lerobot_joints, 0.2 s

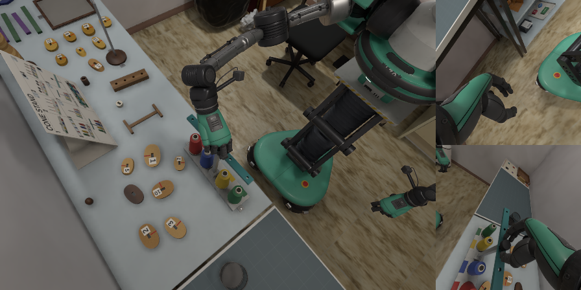R joints 76 25 -50 50 89 -85 -60, 616 -154 1056, -1 1 -100, 21 98 0, 31, tips 15 24 125, 24 70 126, 6 69 125, -10 40 66, -21 39 59. L joints -36 93 -41 119 164 23 -87, 118 364 716, -33 7 -94, -91 24 33, 30, tips 15 -24 124, 24 -69 125, 7 -69 126, -10 -40 66, -22 -39 59. Torso joints 329. Base. Camera 835 40 1698, -31 -28 -91, -78 62 7
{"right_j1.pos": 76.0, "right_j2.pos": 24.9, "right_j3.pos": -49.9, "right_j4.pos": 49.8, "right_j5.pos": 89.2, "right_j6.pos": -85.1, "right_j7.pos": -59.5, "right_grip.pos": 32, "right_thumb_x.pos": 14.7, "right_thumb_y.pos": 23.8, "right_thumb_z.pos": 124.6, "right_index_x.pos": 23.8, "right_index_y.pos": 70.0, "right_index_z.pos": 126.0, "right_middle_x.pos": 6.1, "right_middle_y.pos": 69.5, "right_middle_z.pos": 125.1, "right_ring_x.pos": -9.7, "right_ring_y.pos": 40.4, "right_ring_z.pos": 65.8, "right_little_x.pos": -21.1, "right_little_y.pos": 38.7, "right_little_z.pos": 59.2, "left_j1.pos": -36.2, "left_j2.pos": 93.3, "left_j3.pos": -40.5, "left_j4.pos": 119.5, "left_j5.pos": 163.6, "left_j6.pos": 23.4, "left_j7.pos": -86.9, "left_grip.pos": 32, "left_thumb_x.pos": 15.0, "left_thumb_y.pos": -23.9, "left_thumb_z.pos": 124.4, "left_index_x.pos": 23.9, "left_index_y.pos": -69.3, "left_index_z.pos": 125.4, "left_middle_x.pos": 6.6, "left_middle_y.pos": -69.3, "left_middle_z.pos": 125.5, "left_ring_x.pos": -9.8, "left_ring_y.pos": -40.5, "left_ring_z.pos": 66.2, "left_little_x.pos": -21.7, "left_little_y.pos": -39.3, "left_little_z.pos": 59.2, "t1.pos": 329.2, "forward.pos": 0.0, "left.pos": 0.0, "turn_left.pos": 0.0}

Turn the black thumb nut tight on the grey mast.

{"right_j1.pos": 73.9, "right_j2.pos": 27.6, "right_j3.pos": -49.6, "right_j4.pos": 55.9, "right_j5.pos": 87.5, "right_j6.pos": -81.9, "right_j7.pos": -51.7, "right_grip.pos": 21, "right_thumb_x.pos": 14.6, "right_thumb_y.pos": 28.9, "right_thumb_z.pos": 124.5, "right_index_x.pos": 23.8, "right_index_y.pos": 63.0, "right_index_z.pos": 125.0, "right_middle_x.pos": 6.1, "right_middle_y.pos": 64.5, "right_middle_z.pos": 125.1, "right_ring_x.pos": -9.8, "right_ring_y.pos": 40.5, "right_ring_z.pos": 65.0, "right_little_x.pos": -20.9, "right_little_y.pos": 38.7, "right_little_z.pos": 58.4, "left_j1.pos": -36.2, "left_j2.pos": 93.3, "left_j3.pos": -40.5, "left_j4.pos": 119.5, "left_j5.pos": 163.6, "left_j6.pos": 23.5, "left_j7.pos": -86.9, "left_grip.pos": 32, "left_thumb_x.pos": 14.8, "left_thumb_y.pos": -24.0, "left_thumb_z.pos": 124.4, "left_index_x.pos": 23.9, "left_index_y.pos": -69.3, "left_index_z.pos": 125.4, "left_middle_x.pos": 6.6, "left_middle_y.pos": -69.4, "left_middle_z.pos": 125.5, "left_ring_x.pos": -9.8, "left_ring_y.pos": -40.5, "left_ring_z.pos": 65.9, "left_little_x.pos": -21.5, "left_little_y.pos": -39.3, "left_little_z.pos": 59.3, "t1.pos": 329.2, "forward.pos": 0.0, "left.pos": -0.2, "turn_left.pos": 0.0}
